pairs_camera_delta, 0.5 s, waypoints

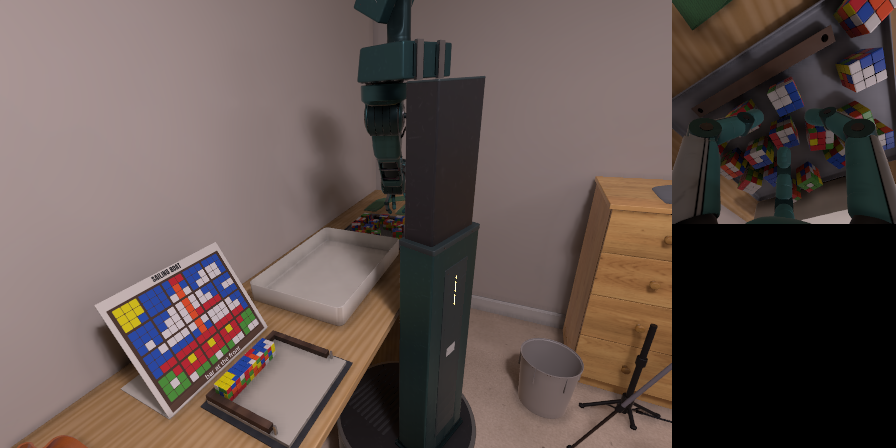R 294 -71 1643, 6 93 37, 7 36 -93, 56, tips 0 -36 152, 32 18 152, -31 18 152. Base. Camera 1443, -7 -92 -38

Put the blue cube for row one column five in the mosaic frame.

position x=+18 y=+13 z=+18 rotation rx=+0.9 ry=+3.6 rz=+1.3 grip=+1 index index_x=+0 index_y=+0 index_z=+0 middle middle_x=+0 middle_y=+0 middle_z=+0 | base forward=+0 left=+0 turn_left=+0.0
